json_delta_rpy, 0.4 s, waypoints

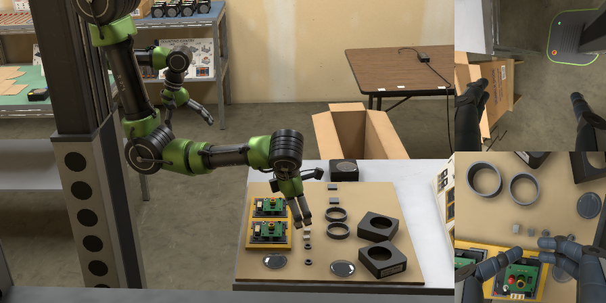R 494 -266 991, 22 -6 -97, 28 -95 12, 20, tips 0 -19 129, 12 18 130, -12 18 131. L 136 220 1031, 34 0 -94, -94 0 -34, 126, tips 0 75 145, 12 -74 147, -12 -74 147. Base. Camera 489 -1397 1762, -13 88 -45, 99 11 -6

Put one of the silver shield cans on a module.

{"right": {"position": {"x": 10.4, "y": -3.3, "z": -5.3}, "rotation": {"roll": 3.3, "pitch": 12.3, "yaw": -30.4}, "thumb": {"thumb_x": 0.0, "thumb_y": -0.1, "thumb_z": -0.1}, "index": {"index_x": 0.0, "index_y": 0.1, "index_z": -0.1}, "middle": {"middle_x": 0.0, "middle_y": -0.4, "middle_z": -0.7}}, "left": {"position": {"x": 0.4, "y": -0.1, "z": -0.1}, "rotation": {"roll": 0.0, "pitch": -0.1, "yaw": 0.0}}, "base": {"forward": 0.1, "left": 0.1, "turn_left": 0.0}}
